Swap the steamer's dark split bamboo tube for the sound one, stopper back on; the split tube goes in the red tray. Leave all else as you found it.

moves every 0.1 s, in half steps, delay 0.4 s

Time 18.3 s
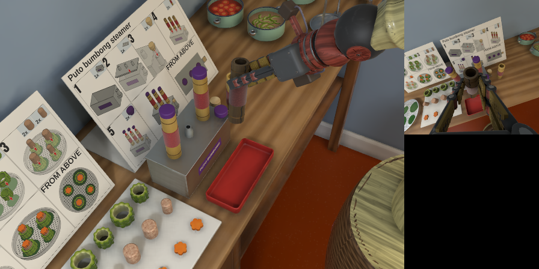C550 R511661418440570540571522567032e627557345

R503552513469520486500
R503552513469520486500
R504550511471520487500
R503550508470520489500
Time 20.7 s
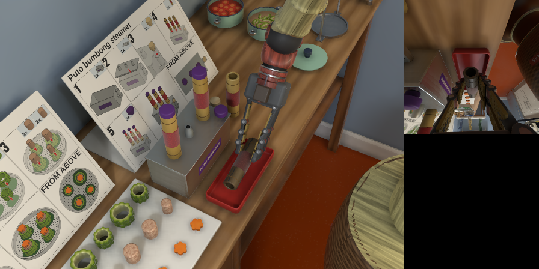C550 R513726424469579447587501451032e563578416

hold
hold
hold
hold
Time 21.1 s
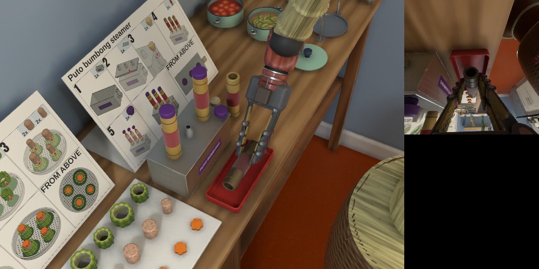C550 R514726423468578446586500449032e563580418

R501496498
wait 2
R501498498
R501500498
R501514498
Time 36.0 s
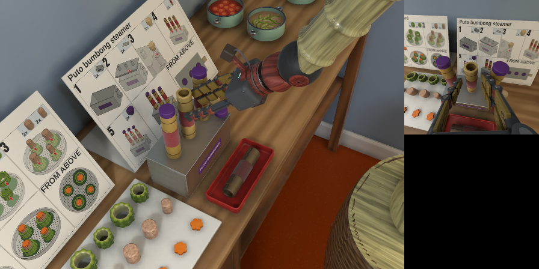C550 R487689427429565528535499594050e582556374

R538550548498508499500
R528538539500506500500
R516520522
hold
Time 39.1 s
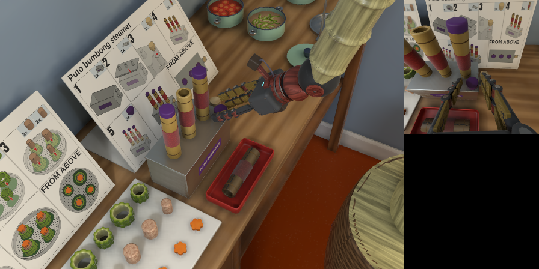C550 R500708443432565534545500589049e573565391

hold
R503492499500500500492
R506466496e525484472
R510438489
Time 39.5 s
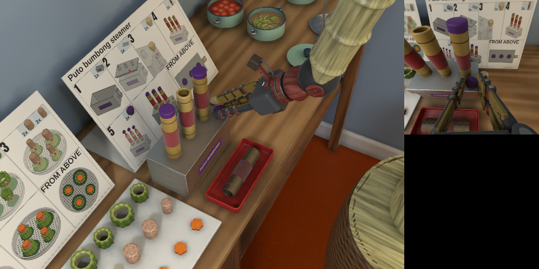C550 R500708443432565534545500589032e573565391

R510414480
R505404473
R495402470
R486408470
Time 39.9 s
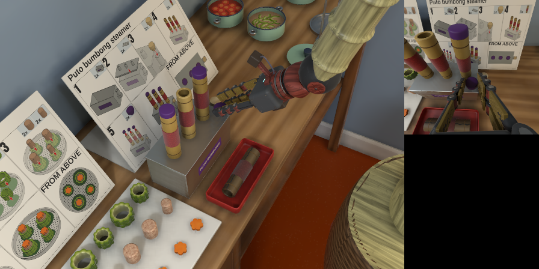C550 R500703442432565534545500589031e575564388

R471418472
R457430474
R443450476
R435470478
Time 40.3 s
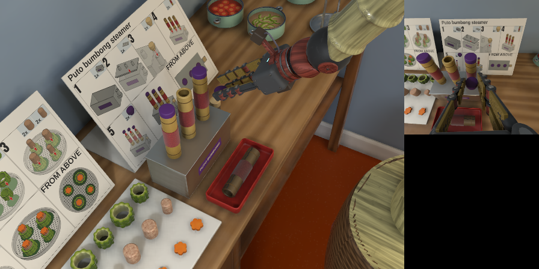C550 R501686437432565534545500589031e589555371

R437488484
R446498486
R471500492
hold
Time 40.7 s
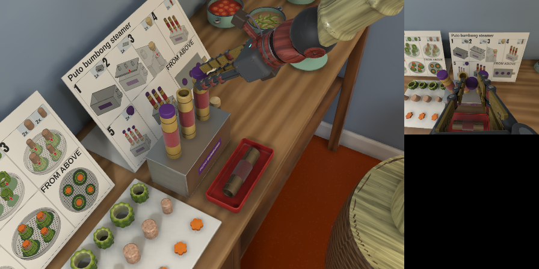C550 R490671431433566534545500589031e596551364

hold
hold
hold
hold
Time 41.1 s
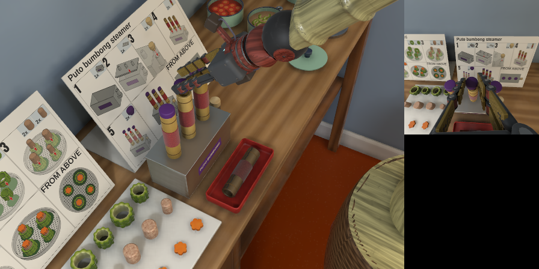C550 R479671429433566534545500589031e593555365

R504502502
R504508504
R504512504
R504512502
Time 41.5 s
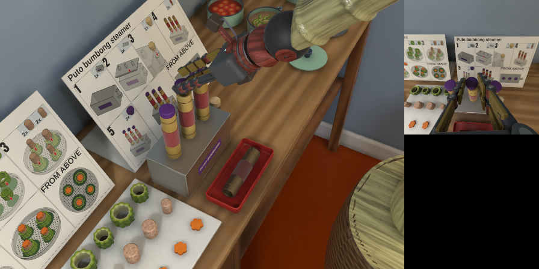C550 R480671429432566534545500589031e593555366

R503512499
R504514497
R504508500
hold
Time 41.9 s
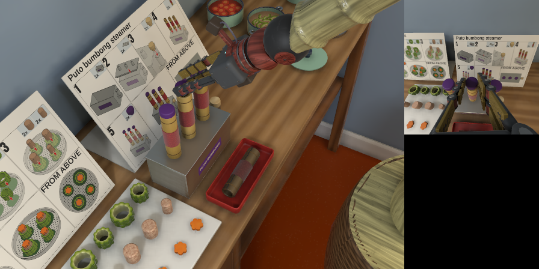C550 R480674429432566534545500589031e592556366

hold
R502502501500500500525
hold
hold
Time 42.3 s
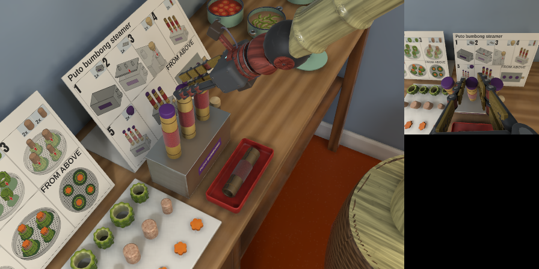C550 R480676429432565534545500589031e591557367

hold
hold
hold
hold
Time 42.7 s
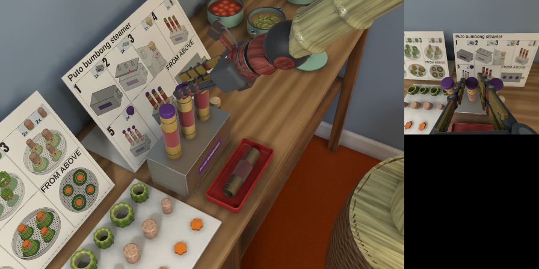C550 R480676429432565534545500589033e591558367

hold
R505492498
R514472494
R526448488500502500500
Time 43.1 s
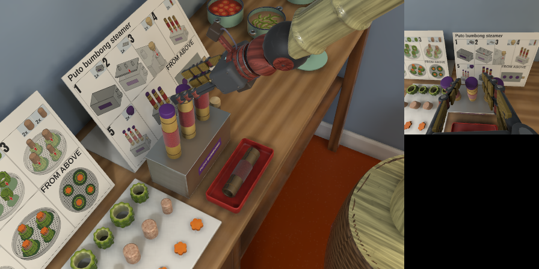C550 R480677429432565534545500589056e591558367

R538428483500506500500
R544418480500512500500
R548412480500514500500
R549412478498514499500
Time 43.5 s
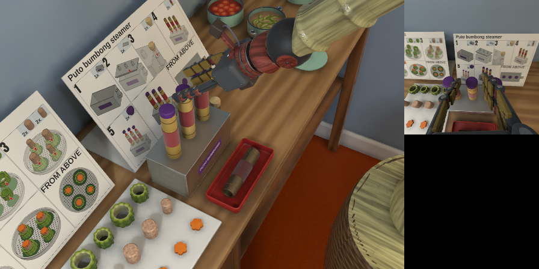C550 R482673428432565534545500589056e593557366

R540428482498512499500
R526446488500508500500
R513470496500504500500
R507488499
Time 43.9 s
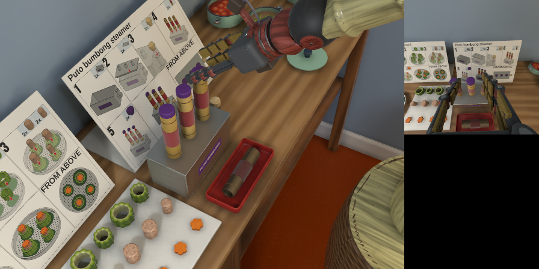C550 R491656424435565540552500585056e613558354

hold
hold
hold
hold
